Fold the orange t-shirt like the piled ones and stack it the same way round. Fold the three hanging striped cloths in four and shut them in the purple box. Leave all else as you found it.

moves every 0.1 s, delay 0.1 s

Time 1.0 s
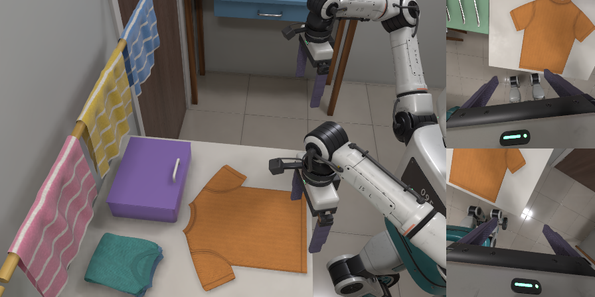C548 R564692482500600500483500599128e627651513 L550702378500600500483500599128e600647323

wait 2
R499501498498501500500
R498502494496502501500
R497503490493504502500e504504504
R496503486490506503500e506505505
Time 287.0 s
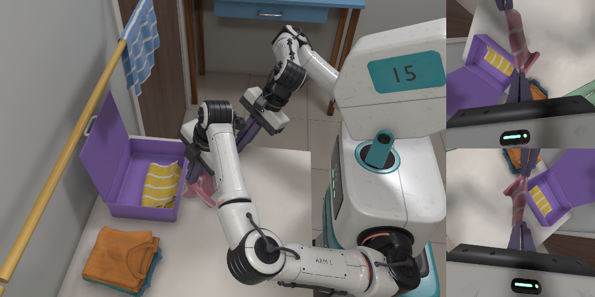C548 R511712445451587490435471571004e556679522 L483712418471595512565529429002e518668339

R485495518507488506500 L500495506506487506500
R485495518507488506500 L500495506507487506500
R484495517508488506500 L500496506507487506500
R484496516508488506500 L500497506507488506500
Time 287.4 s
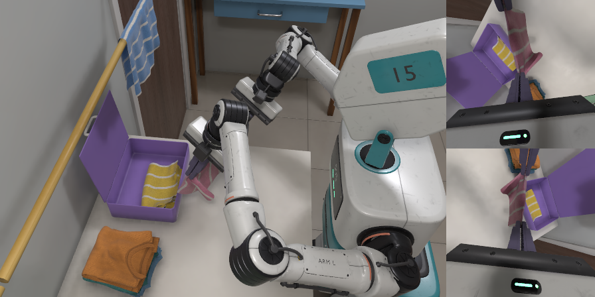C548 R504709453446583490426459553004e561682527 L483709420460590515574542447002e519666338

R485497514507489506500 L499497507507490506500
R486497513507491506500 L499497506507490506500
R486497512507492506500 L500497506507491505500e499501501
R487498511506492506500 L500498506506492505500
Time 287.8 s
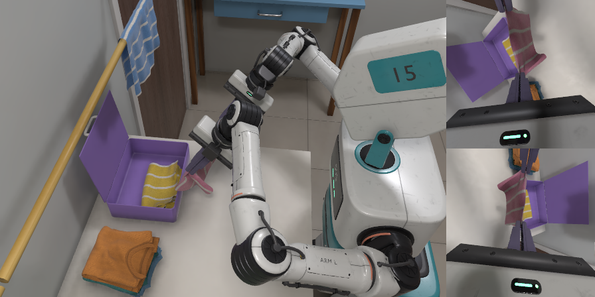C548 R497708460440579490423447536004e564685530 L482708423449584517577553465002e520665338

R488498510506492505500 L500499506506492506500
R488498509506493505500 L500498506506493506500
R488498508506493506500 L500498505506494505500e498504503
R489499508506494506500 L500499506506494505500e485532510
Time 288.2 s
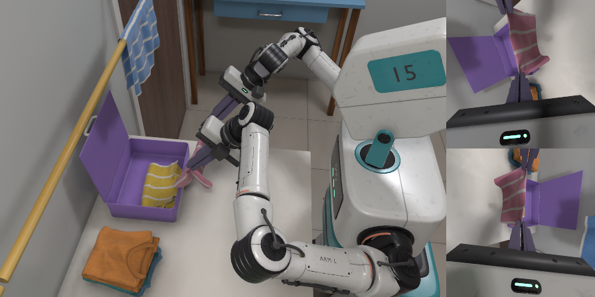C548 R491707464435575489424438521004e567687532 L482707426440578518575563479002e519665339

R489500508506495506500 L499500506505494506500e478555518
R490500506505495505500 L497500504505495505500e483554519
R495499503503497503500 L498499502503496503500e492531512
R499499501
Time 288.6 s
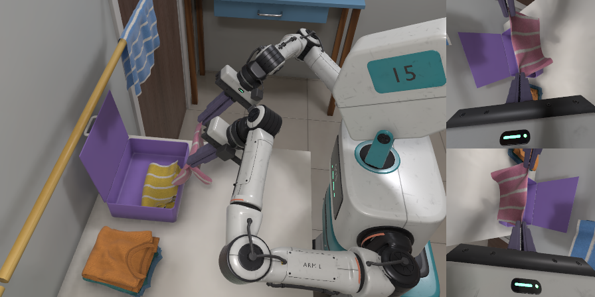C548 R487707467430571490428431510004e569689534 L482707428434572520572569490002e512685346

R500500500 L500500500500500501500
hold
hold
hold
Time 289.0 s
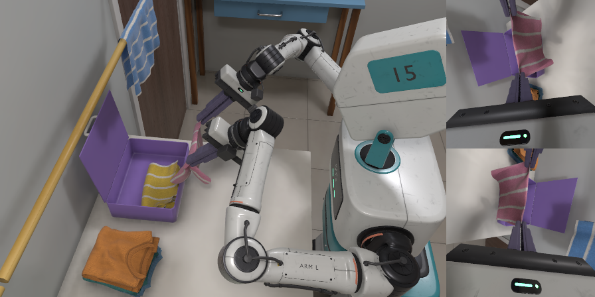C548 R487707467430571490429430509004e569689534 L482707428433571519571570491002e512685346

hold
L501500500
hold
hold
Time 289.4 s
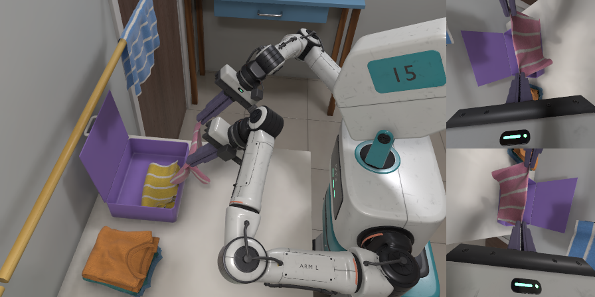C548 R487707467430571490429430509004e569689534 L482707428433571519571570491002e512685346

hold
hold
hold
hold
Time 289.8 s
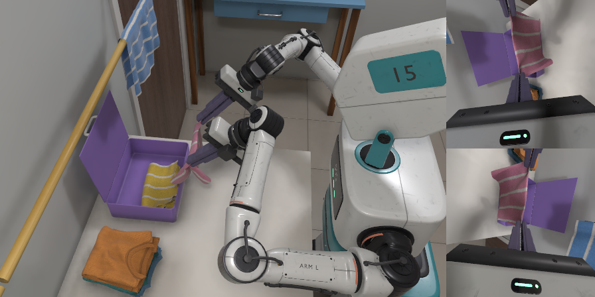C548 R487707467430571490429430509004e569689534 L482707428433571519571570490002e512685346

hold
hold
hold
R506505499500500499500 L506505499500500499500e498511503
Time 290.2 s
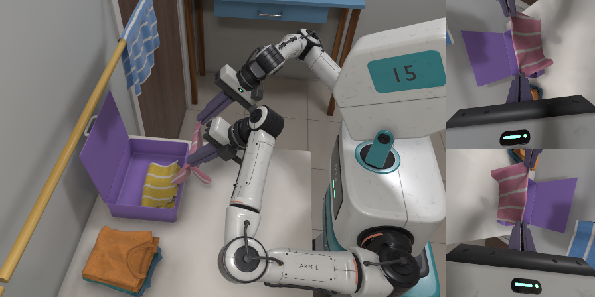C548 R487707467430571490429430509004e569689534 L482707428433571519571570490002e512685346

R511510499 L511510498e497521508
R512513499500500499500 L511512499500499499500e497523508
R510513499500500498500 L510513499500499498500e498523508
R507514499 L508514499e499521507
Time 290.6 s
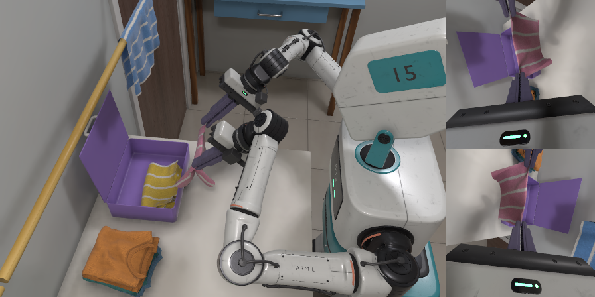C548 R492712466431572490427432509004e571690535 L487712427434573519573568491002e511695349

R505515499499500498500 L505515499500500499500e499518503
R504516499 L503517500499500498500e500516501
R502519500500500498500 L502519500e500516499
R501521500500500498500 L501520500500500498500e501517500
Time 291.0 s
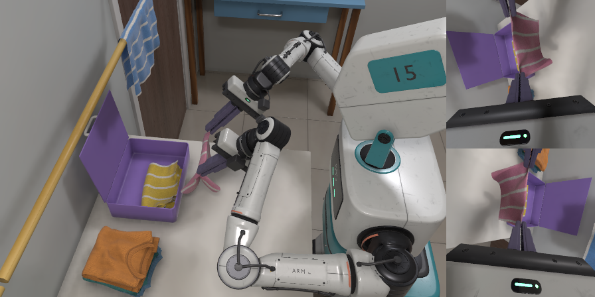C548 R493718466433573490426433510004e573693536 L488718427436575519574566490002e511702350

R501521500500500498500 L501521500500500498500e501517498
R501519500 L500519500e501515498
R500515500500500499500 L499515500500500499500
R496509500 L496509500
